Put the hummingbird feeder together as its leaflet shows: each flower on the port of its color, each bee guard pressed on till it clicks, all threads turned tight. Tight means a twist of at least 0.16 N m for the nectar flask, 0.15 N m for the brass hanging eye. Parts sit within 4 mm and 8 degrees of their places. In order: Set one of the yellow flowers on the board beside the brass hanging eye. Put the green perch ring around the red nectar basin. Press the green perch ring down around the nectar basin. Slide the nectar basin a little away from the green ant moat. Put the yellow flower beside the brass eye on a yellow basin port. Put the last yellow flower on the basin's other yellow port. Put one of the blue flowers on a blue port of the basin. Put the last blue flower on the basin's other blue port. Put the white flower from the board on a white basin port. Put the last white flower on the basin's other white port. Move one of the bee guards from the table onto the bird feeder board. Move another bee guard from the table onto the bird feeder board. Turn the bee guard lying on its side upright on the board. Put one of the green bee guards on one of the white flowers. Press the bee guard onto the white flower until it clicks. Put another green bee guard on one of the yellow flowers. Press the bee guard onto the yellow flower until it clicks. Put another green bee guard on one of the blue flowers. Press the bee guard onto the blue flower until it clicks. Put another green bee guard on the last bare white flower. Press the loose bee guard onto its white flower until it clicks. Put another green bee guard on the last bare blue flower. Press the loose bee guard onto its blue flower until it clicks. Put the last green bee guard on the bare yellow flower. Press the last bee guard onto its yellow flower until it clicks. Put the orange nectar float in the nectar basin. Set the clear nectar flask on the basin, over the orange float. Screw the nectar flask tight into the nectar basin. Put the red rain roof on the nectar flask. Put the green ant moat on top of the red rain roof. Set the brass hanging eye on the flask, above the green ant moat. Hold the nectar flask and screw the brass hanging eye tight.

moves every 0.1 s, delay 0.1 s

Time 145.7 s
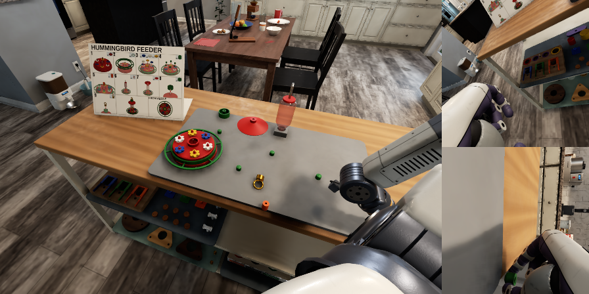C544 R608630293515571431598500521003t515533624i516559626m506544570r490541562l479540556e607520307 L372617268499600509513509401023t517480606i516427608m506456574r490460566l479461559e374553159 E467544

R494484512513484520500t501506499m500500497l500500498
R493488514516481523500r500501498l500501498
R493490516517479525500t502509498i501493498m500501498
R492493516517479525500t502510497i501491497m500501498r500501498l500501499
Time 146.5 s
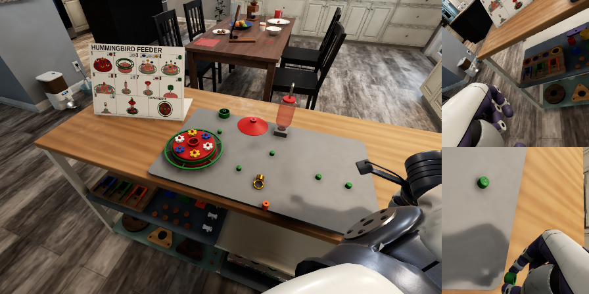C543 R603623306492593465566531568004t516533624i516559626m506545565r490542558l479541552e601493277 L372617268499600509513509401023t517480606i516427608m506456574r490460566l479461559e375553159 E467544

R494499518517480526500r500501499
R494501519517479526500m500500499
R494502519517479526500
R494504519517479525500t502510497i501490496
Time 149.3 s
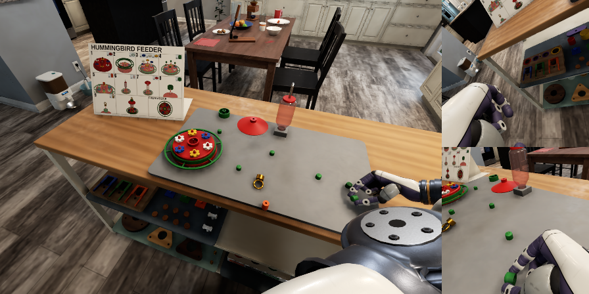C543 R594624331430571488483500599004t516533624i516560626m507544567r490542559l478541554e622523273 L372616268499600509513509401023t517480606i516427608m506456574r490460566l479461559e375553159 E467544

R504499564
R504514558t500508498i501492498l501500499
R503522547t500509498i501491498m500500499r501500499
R502523529t501510497i502490497m500501498r501501498l500500498
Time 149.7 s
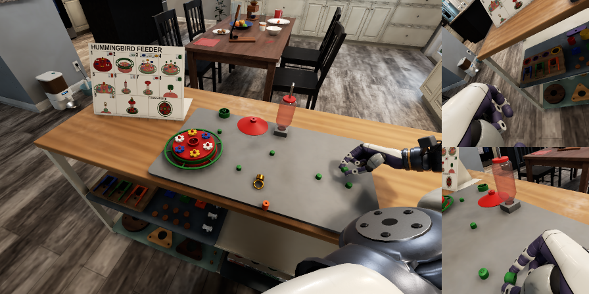C544 R596622354430571487483501599004t516533624i516560626m507544567r489542559l478541554e621529286 L372617268499600509513509401023t517480606i516427608m506456574r490460566l479461559e375553159 E467544

R501517514t501511497i502488496m500500497
R500509503t501512496m500501498r500501498l500501498
R500504500t501509497i501492497m500500498
R500501500t501505499i501495499m499500500l501500500
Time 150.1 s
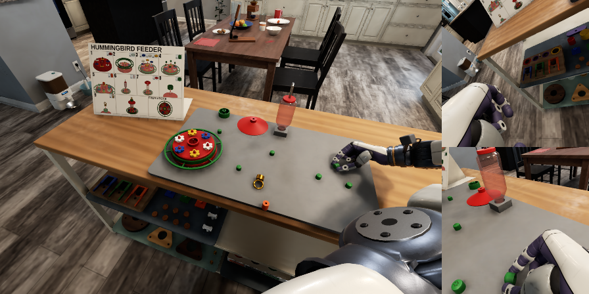C544 R597629362430570488483500599004t516533624i516559626m507544564r490543557l478541552e620536294 L372616268499600509513509401023t517480606i516427608m506456574r490460566l479461559e375553159 E467544

Rt501506499m500500501r500499501l501499501
Rm500499502r500499502l500499502
Rt500504499i500497499m500500501r500500501l500500501
Rt500500499i500500499m500500499r500501499l500501499
Rt500498500i500502500
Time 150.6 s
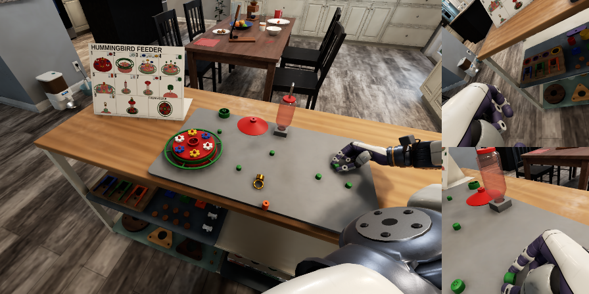C543 R597629362430571488483500599004t516533625i516560626m507544565r490542558l478541553e620536294 L372617268499600509513509401023t517480606i516427608m506456574r490460566l479461559e375553159 E467544

Rt500496500i500504500
Rt499492500i499510500m500500502r500499502l500499501
Rt499491500i499510499r499500503l500498503
Rt498492500i498510499m500499507r500498506l501497504
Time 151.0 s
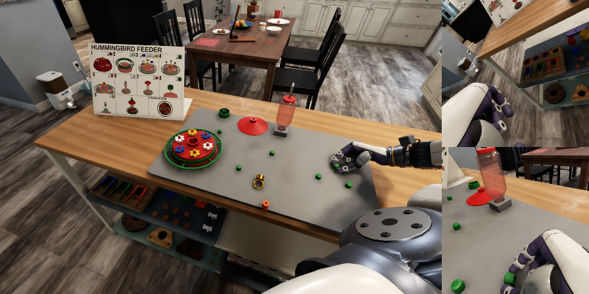C543 R597629362430571488483500599010t516529624i516563626m507544564r490543557l478541552e620536294 L372617268499600509513509401023t517480606i516427608m506456574r490460566l479461559e375553159 E467544

Rt498494500r500499504l501499505
R500500500501500495500t498495500m500500506r500500503
R498499499503500486500t499502500i500501500m500500505r500499504l500500504
R497498499505500476500t500508499i501496500m500500502r500499502l500500501
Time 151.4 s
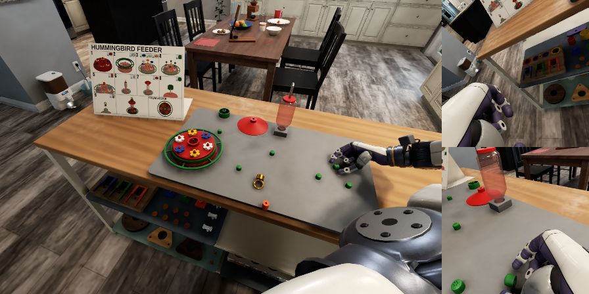C543 R597629362431572488483500599019t516523624i515571625m507543571r490541563l479539557e620536293 L372617268499600509513509401023t517480606i516427608m506456574r490460566l479461559e375553159 E467544

R495497499506500469500t499513498i501491499m500500497r500500498l500501498
R494497499506500465500t499513497i501489498m500500497r500500497l501500497
R493498499506500464500t499508499i501493499m500500497r500500497l501501497
R492498500507500463500t499492502i499504502m500500502r500499503l500499503
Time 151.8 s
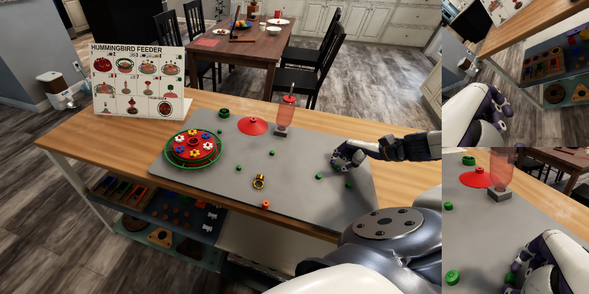C543 R596629362462592493483500599006t516533622i516564624m507543570r490541562l479540557e619525288 L372617268499600509513509401023t517480606i516427608m506456574r490460566l479461559e375553159 E467544

R492499500507500464500t499489502i498506502r500500504
R493500499507500464500t499490502i498506502e482481522
R494502499507500464500t500497501m500500502e481489530
R494503500507500463500i500503500m499500502e485502534
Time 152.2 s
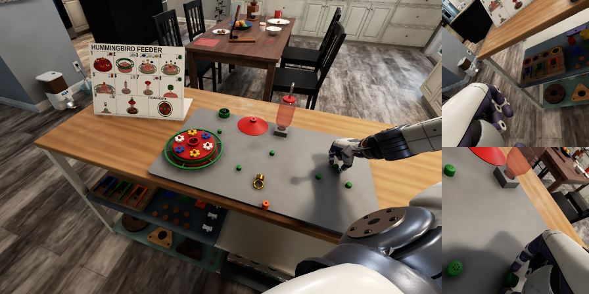C543 R595628362510600502483500599015t515525624i515567625m507543572r490540566l479539559e613515292 L372617268499600509513509401023t517480606i516427608m506456574r490460566l479461559e375553159 E467544

R494505500506500464500e491518534
R496506500506501466500t500502499i500500499
R497506500505501470500t501502499i500499500
R498505500504501478500
